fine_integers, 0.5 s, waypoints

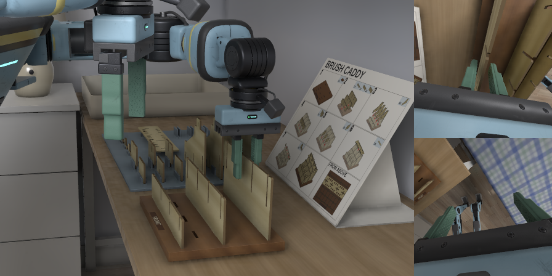R 462 -276 1042, 0 1 -100, 1 -100 -1, 110. L 590 118 863, 0 0 -100, -93 -37 0, 22. Base. Camera 637 -994 1200, -10 96 -24, 99 11 2
46205,-27599,104154,-31358,-149,75,11000,58964,11826,86299,-26000,17589,-30,2232,0,0,0

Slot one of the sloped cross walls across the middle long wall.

46207,-27596,104155,-31358,-150,74,11000,58261,13545,91118,-26016,17587,-34,2232,-16,-17,3
